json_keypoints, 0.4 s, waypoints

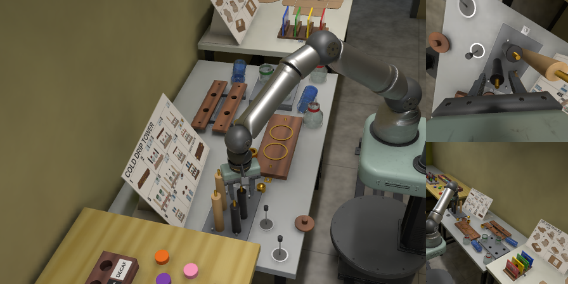R 475 435 125, 0 0 -100, 87 50 0, 51. Camera 178 1348 1217, 28 -69 -67, -95 -30 -8
{"arm": {"points": [474.5, 435.2, 245.5, 443.8, 417.6, 125.4, 505.4, 453.2, 125.5]}}

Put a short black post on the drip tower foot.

{"arm": {"points": [474.4, 435.2, 236.5, 443.8, 417.7, 116.4, 505.5, 453.3, 116.6]}}
